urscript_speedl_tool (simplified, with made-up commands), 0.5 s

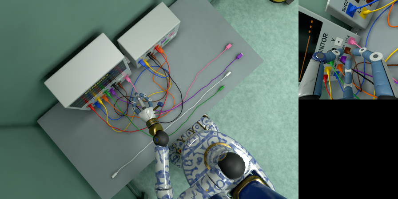R -62 1151 101, -46 35 82, 15 94 -31, 27, tips 0 -21 147, 19 11 147, -19 11 147. Base. Camera 1274, 0 100 8, 100 0 0

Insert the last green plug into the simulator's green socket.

speedl(in_tool([0.180, 0.038, -0.056, -0.12, 0.65, 0.30]), a=5)
rq_move(207)
set_thumb([0.000, 0.000, 0.000])
set_index([0.000, 0.000, 0.000])
set_middle([0.000, 0.000, 0.000])
set_base([0.000, 0.000, 0.000])
